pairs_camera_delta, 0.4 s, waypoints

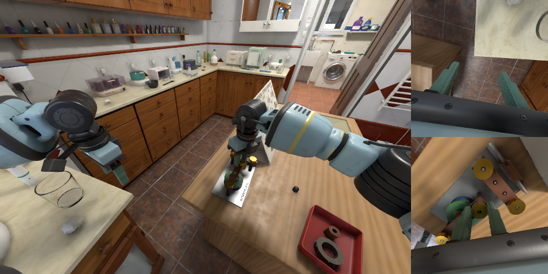R 136 94 535, 0 79 61, 87 -30 40, 27. L -268 111 408, 1 79 61, -87 -30 40, 69. Base. Head 9 37. Camera 486, 0 -80 -60

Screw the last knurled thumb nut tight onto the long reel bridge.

R: position x=+1 y=+5 z=+4 grip=-10 | L: position x=+0 y=+0 z=+0 | base forward=+0 left=+0 turn_left=+0.0
